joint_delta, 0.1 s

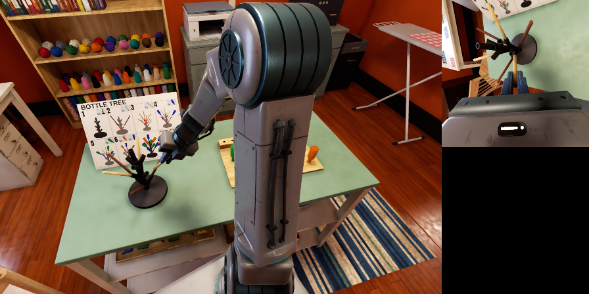R joints 29 14 23 130 53 31 -39, 479 51 253, 33 46 -82, -13 -84 -52, 9. Torso joints 554. Base. Head -28 46. Camera -22 112 789, 62 -33 -71, -47 -88 -1

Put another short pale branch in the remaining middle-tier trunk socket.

R496500512514534481483491 B500500500
